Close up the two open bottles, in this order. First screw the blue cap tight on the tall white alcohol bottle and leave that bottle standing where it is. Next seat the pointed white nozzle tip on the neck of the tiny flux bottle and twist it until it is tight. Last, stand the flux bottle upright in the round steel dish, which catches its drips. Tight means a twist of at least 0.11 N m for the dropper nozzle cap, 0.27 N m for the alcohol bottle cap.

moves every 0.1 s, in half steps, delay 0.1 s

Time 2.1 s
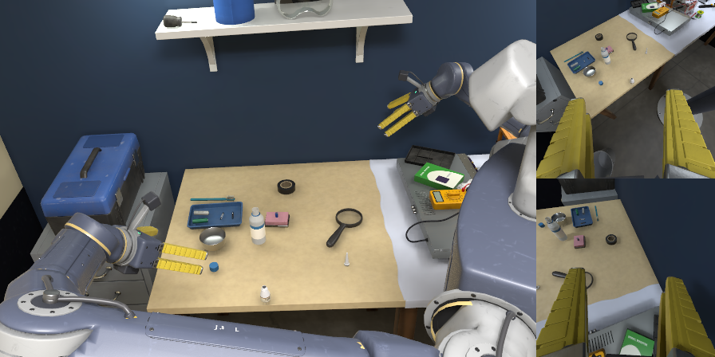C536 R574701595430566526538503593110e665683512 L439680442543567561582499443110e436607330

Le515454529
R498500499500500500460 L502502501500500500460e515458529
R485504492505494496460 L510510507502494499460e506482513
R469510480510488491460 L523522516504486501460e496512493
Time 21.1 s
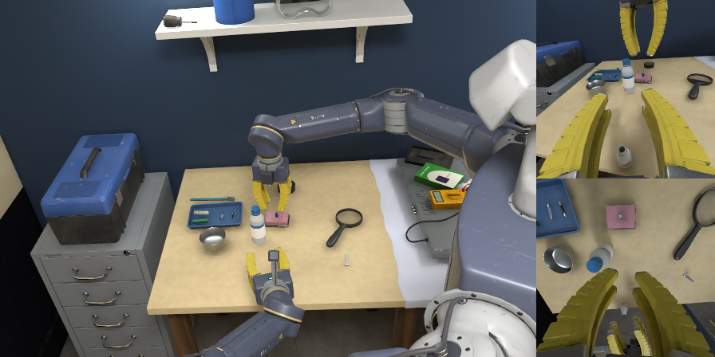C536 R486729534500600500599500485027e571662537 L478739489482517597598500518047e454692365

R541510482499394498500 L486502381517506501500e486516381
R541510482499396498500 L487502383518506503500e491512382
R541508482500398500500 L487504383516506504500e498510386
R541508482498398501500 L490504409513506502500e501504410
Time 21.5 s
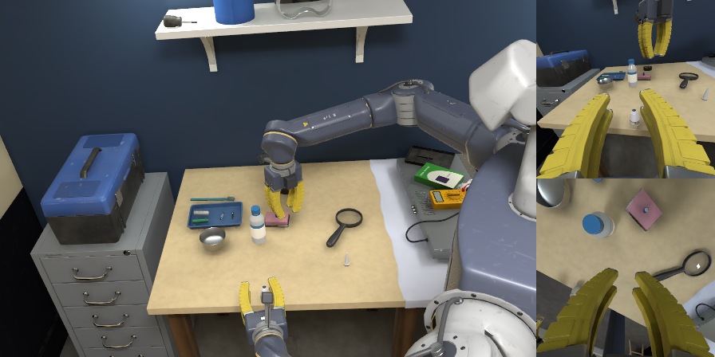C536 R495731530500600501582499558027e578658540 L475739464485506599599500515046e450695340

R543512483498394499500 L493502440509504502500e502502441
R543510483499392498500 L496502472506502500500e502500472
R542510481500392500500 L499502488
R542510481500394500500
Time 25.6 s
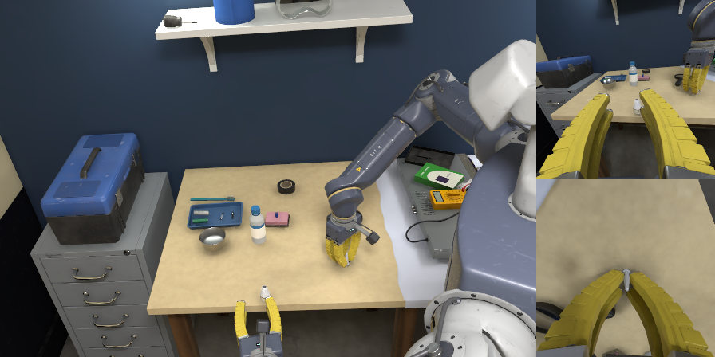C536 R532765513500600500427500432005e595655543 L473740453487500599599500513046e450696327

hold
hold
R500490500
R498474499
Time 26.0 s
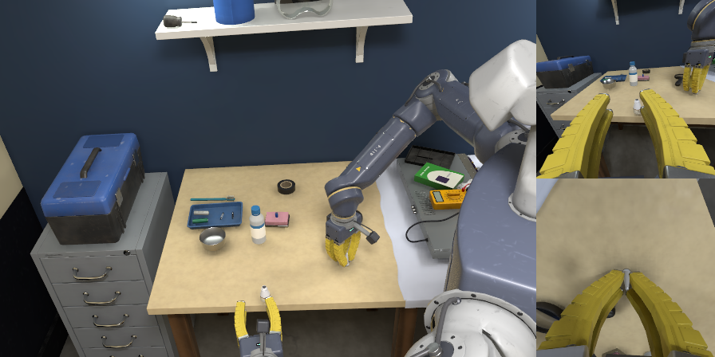C536 R532764513500600500427500432004e595655543 L473740453487500599599500513046e450696327

R490454495
R475442486500496500500
R446448472499492498500
R419460457499488498500
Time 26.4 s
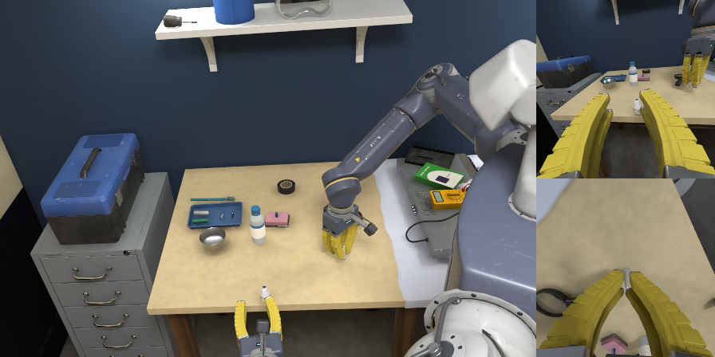C536 R528754511499600500428500431003e596651544 L473740453487500599599500513046e450696327

R398472449499486498500
R390476443500486500500
R385476442501486502500
R387476441501484502500
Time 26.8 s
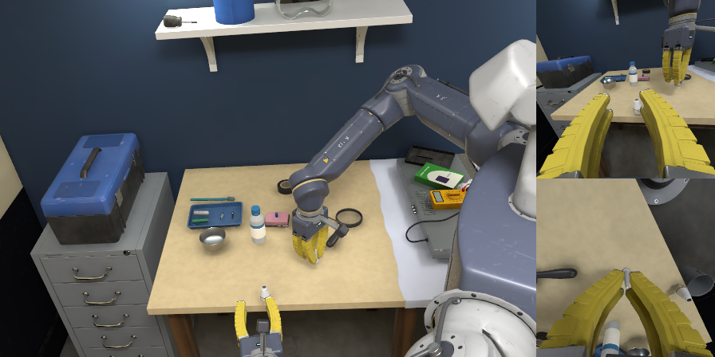C536 R507748501500600500435500424003e575649541 L473740453487500599599500513046e450696327

R387476441500484500500
R390478443500484500500
R404486449501486502500
R421496458501490502500
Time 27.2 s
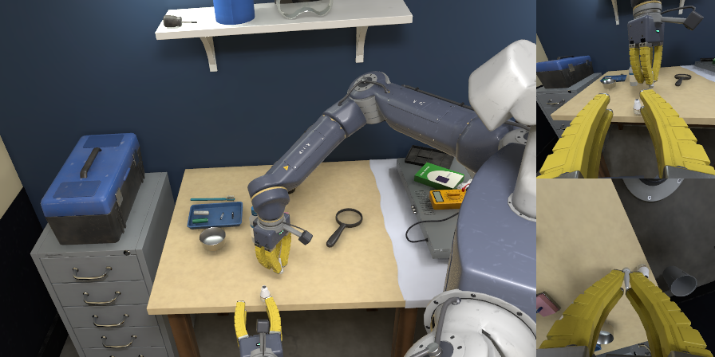C536 R483744489501600500445500417003e551648531 L473740453487500599599500513046e450696327

R450506473499494502500
R476514488499496502500
R493512498
R498506501500500500500
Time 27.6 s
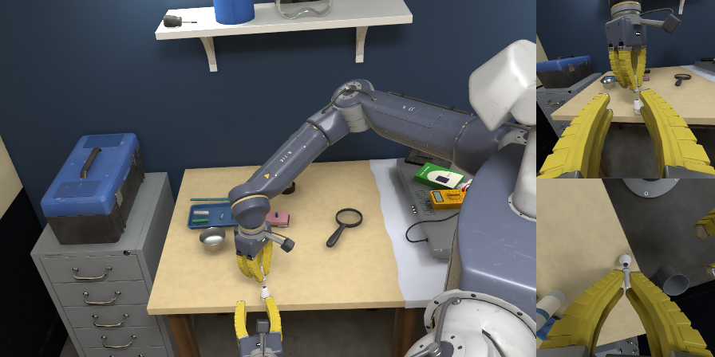C536 R474745484500600500448500414003e541649525 L473740453487500599599500513046e450696327

R500500500
hold
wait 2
R501508502
R502516501
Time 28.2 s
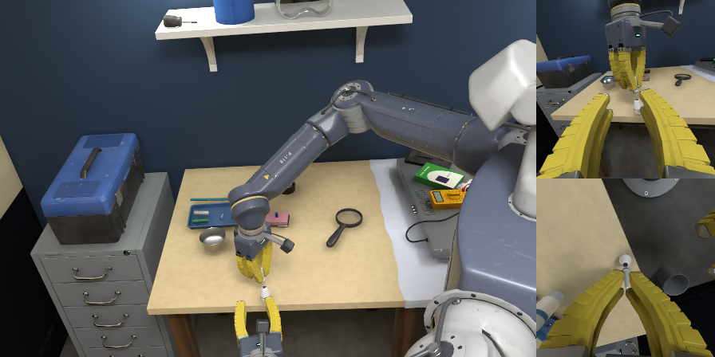C536 R474745484500600500448500415003e540650525 L473740453487500599599500513046e450696327

R502522501
R502526501
R500526500
R500522500
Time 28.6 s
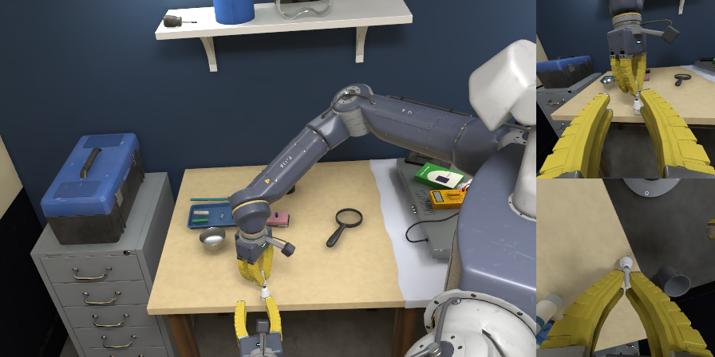C536 R474749484500600500448500415003e540652524 L473740453487500599599500513046e450696327

R500512500
R500508500
hold
hold
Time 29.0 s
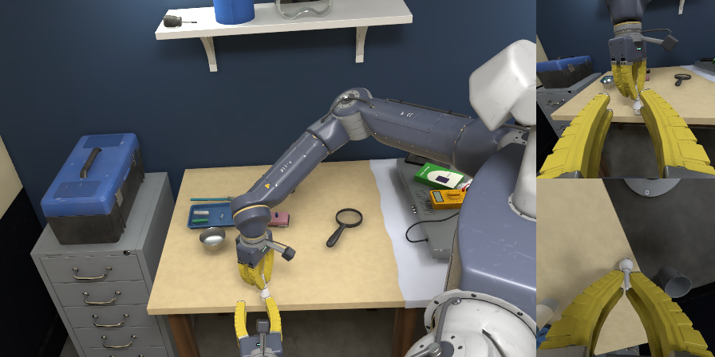C536 R474752484500600500448500415004e540654524 L473740453487500599599500513046e450696327

hold
R503506503500520500500
R506506505500542500500
R508506506500564500500
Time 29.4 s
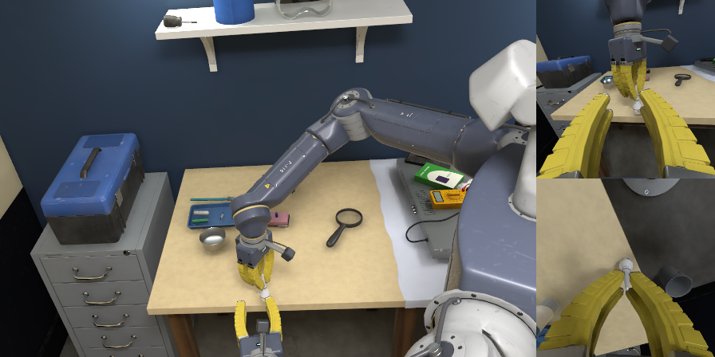C536 R474752485500600500444500417004e540654524 L473740453487500599599500513046e450696327

R508506506500576500500
R510506505500582500500
R512506505500584500500
R514506504500584500500
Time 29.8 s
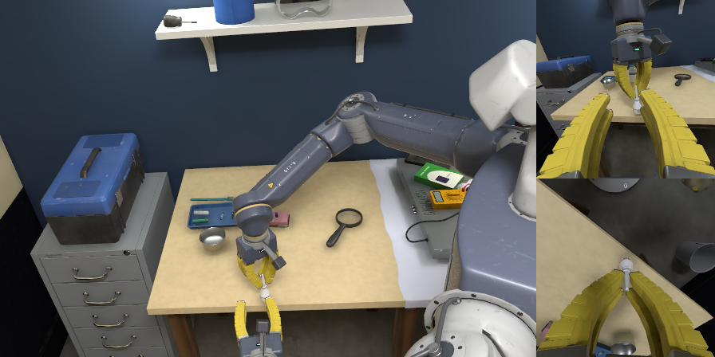C536 R475752486500600500410500456004e544658525 L473740453487500599599500513046e450696327

R513506502500584500500
R513508500500586500500
R512506499502586499500
R513506496501584498500
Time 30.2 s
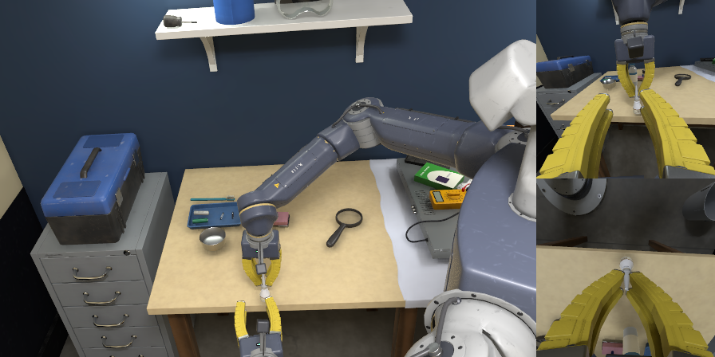C536 R477753486499600500401499515004e548663527 L473740453487500599599500513046e450696327

R512506497499584498500
R511508495500584500500
R510508493500584500500
R510506491499584498500
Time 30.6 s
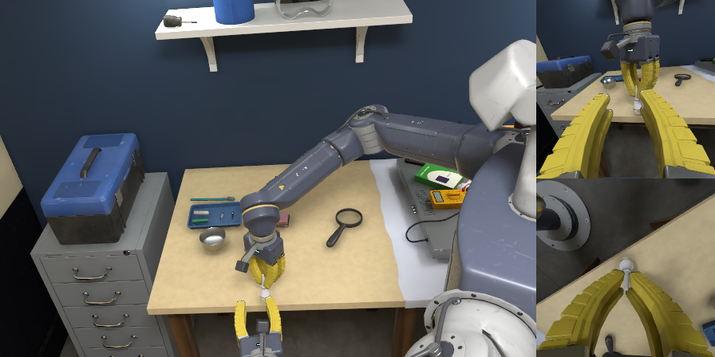C536 R479753485499600500427500569004e551668527 L473740453487500599599500513046e450696327

R508506491499586498500
R505506490500586500500
R505508488500584500500
R503506489499584498500
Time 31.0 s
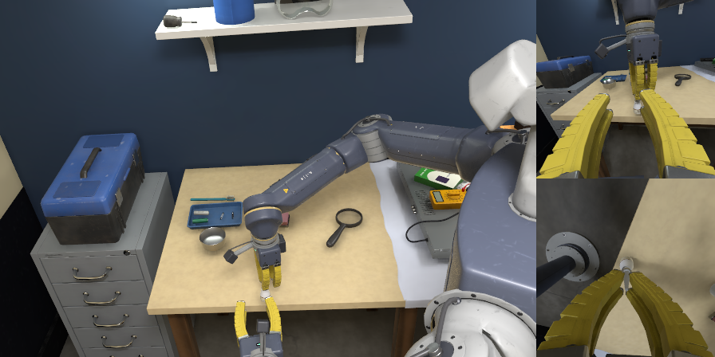C536 R481753483499600500481500598004e553674526 L473740453487500599599500513046e450696327

R501506489499584498500e506540484
R499508490499584498500
R499508490499584498500
R497506490499586498500
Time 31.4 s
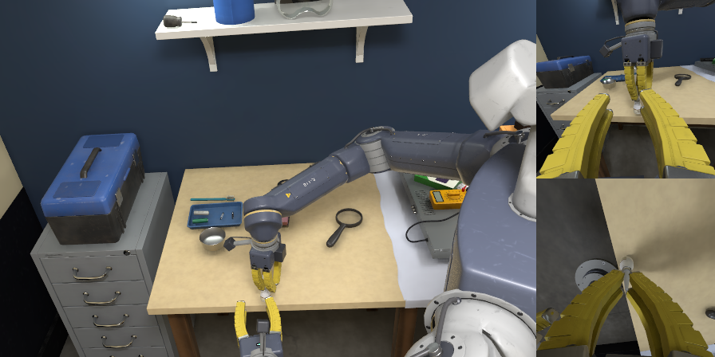C536 R480753481499600500539500592004e555681523 L473740453487500599599500513046e450696327

R495506491499584498500e494516487
R493508492499584498500e488500493
R491508492499584498500e488500493
R493506496500584500500e490502495
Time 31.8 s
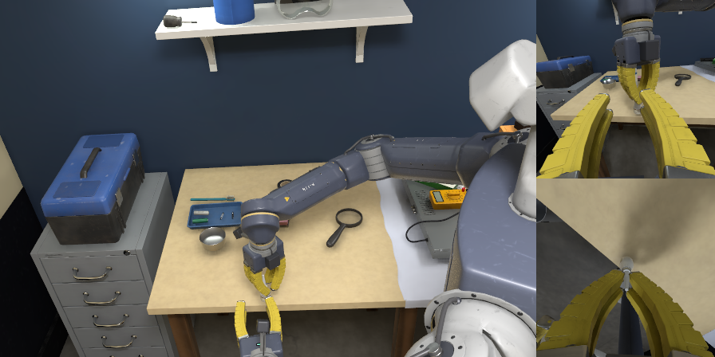C536 R479753480500600500581500559004e554684521 L473740453487500599599500513046e450696327

R491506498500584500500e493500496
R491506498498584501500e494504493
R491508498498582499500e494506493
R494508500498564499500e494502495
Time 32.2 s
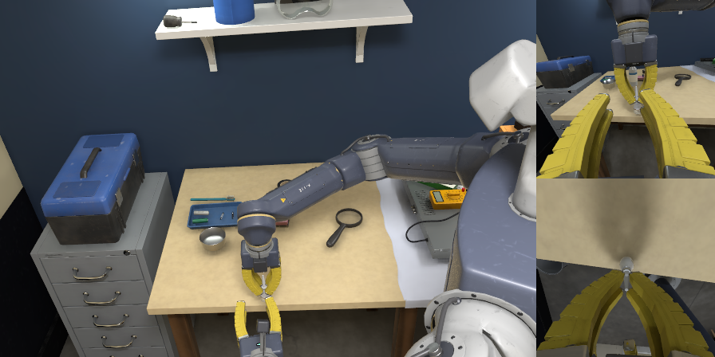C536 R477753479500600501600500494004e552684520 L473740453487500599599500513046e450696327

R496506501500544500500e497502497
R498506501500524500500
hold
hold
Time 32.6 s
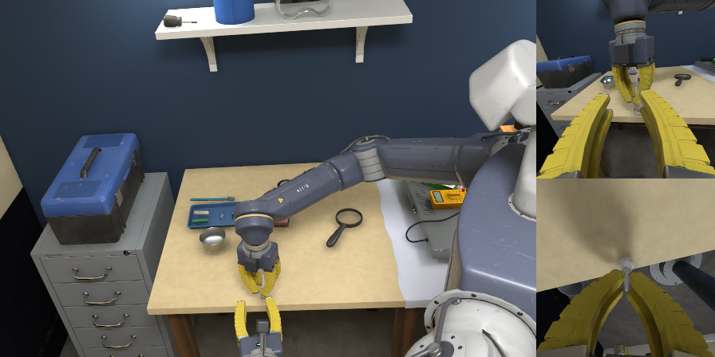C536 R476753479500600501592500461004e551684519 L473740453487500599599500513046e450696327

hold
R502496499
R500484500498498501500
R499468502498492501500
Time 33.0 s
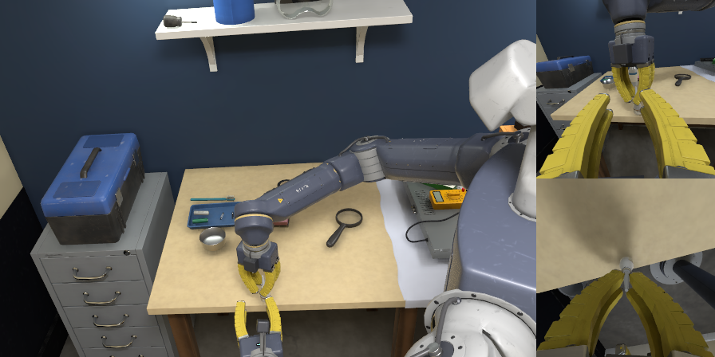C536 R476753479500600500592500460004e551684520 L473740453487500599599500513046e450696327

R498456507500480500500
R498458513500454500500
R494464521500428500500
R493472527499414498500
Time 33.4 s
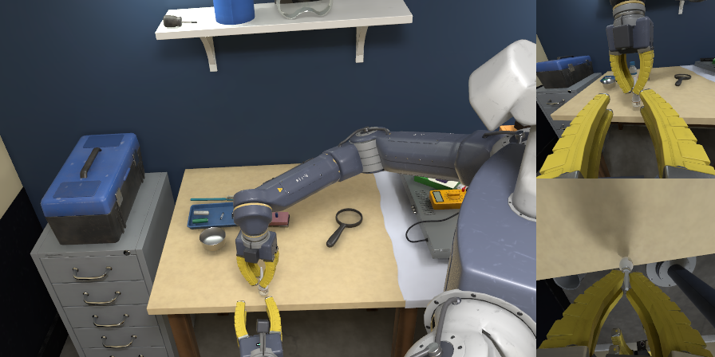C536 R475745480500600500597500477003e550678522 L473740453487500599599500513046e450696327

R492476529500406500500 L499500502
R492478529500400500500 L497502518
R492478529500394500500 L495504539
R492476531500392500500 L490508572
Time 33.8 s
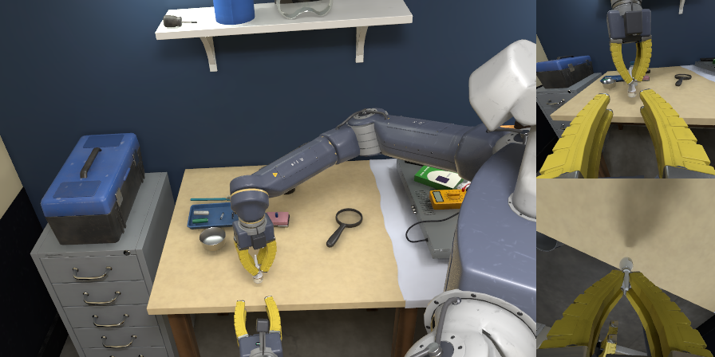C536 R474740486500600500590500543003e549667526 L473740454487500599599500513046e450696328

R492476531500394500500 L486510596
R492476531500396500500 L487510606e512506597
R492478529500400500500 L486510596
R492478529500398500500 L488506574
